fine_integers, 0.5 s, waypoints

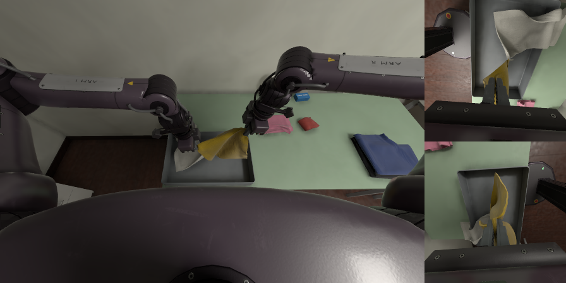R 420 -136 368, 3 16 -99, -100 -4 -4, 5. L 375 74 329, 5 -16 -99, 100 5 4, 3. Base. Head 0 62. Camera 121 0 851, 47 0 -88, 0 -100 0
42040,-13569,36761,-21648,20760,1338,524,37456,7360,32946,20699,21627,-1204,312,0,0,0,8,10822

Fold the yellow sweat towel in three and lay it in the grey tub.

43341,-16674,36267,-21140,21132,535,78,40304,4728,33255,21000,20914,-982,1,9,-2,1,0,10822
